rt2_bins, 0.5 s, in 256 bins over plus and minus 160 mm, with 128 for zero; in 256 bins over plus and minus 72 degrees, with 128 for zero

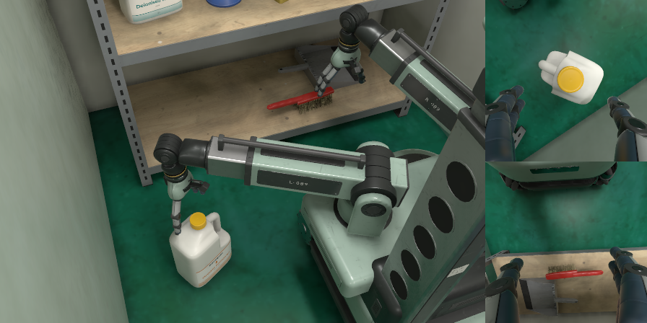R 483 23 397, 0 0 -100, 0 100 0, 126, tips 0 -75 146, 12 74 147, -12 74 147. L 257 587 297, -10 -8 -99, -78 63 3, 126, tips 0 73 146, 12 -72 147, -12 -72 147. Camera -479 667 1424, 59 -19 -78, -32 -95 -1

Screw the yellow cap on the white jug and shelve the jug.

0 128 128 128 128 128 128 0 128 128 128 128 128 128 128 128 128 150 152 105 111 143 117 0 128 128 128 128 128 128 128 128 128
